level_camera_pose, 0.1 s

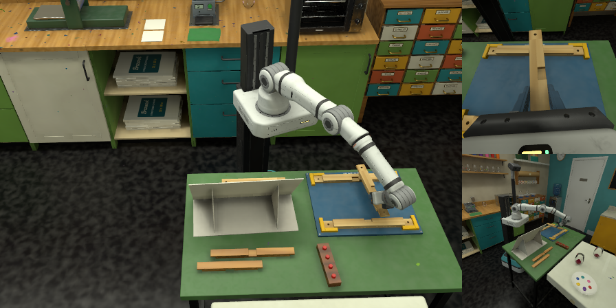R 569 1372 1160, -10 74 66, 99 0 14, 35. Base. Camera 1470, -1 70 72, 100 1 0
R642843540490574566599500514035 B500500500

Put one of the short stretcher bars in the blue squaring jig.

R643843540490574566599500514020 B459499521
